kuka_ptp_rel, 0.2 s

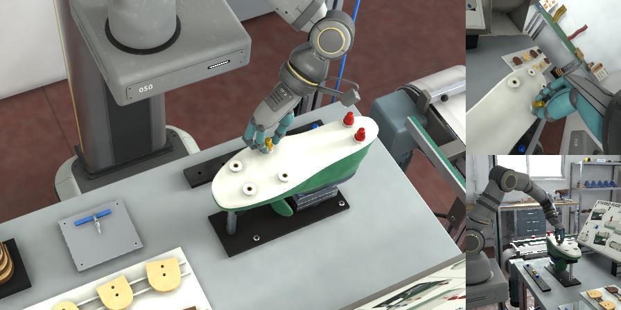R joints 6 25 36 97 -48 84 129, 467 61 199, 1 0 -100, 9 -100 0, 15, tips 12 25 105, 19 50 106, 5 54 105. Torso joints 571. Base. Camera 1104 -370 1223, -51 29 -81, 44 90 5

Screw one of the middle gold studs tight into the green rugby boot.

PTP_REL {A1 5.52, A2 -9.25, A3 2.01, A4 10.80, A5 -2.00, A6 -17.00, A7 -16.52}
GRIP(25.0)
SET_thumb({thumb_x 0.1, thumb_y -2.3, thumb_z 0.1})
SET_index({index_x 0.7, index_y 4.2, index_z 0.1})
SET_middle({middle_x 0.0, middle_y 1.0, middle_z 0.0})
